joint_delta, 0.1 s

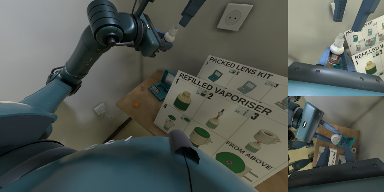R joints 107 17 -60 82 99 -98 160, 463 13 448, 22 42 -88, 97 -1 23, 38. L joints 63 35 -38 132 -135 79 9, 475 58 375, 77 -54 -35, -64 -62 -46, 35. Torso joints 381. Base. Head 17 49. Camera 104 23 505, 63 19 -75, 29 -96 0

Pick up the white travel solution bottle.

R497495497500495505502500 L499501501500501499499465 B500500500 E500500
